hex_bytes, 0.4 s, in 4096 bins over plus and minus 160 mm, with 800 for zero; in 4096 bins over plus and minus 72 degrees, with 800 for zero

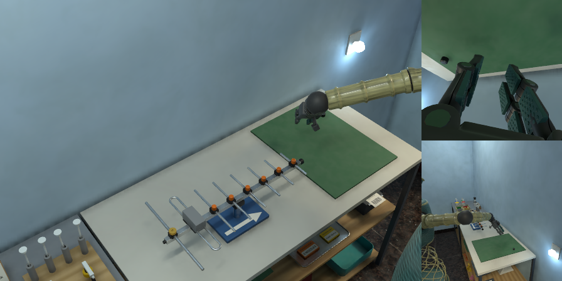R 380 1303 1600, -6 79 60, -100 -8 1, 36. Base. Camera 2231, 0 67 75, 100 0 0

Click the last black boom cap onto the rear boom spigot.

565509AE67F175B79FACF800800800
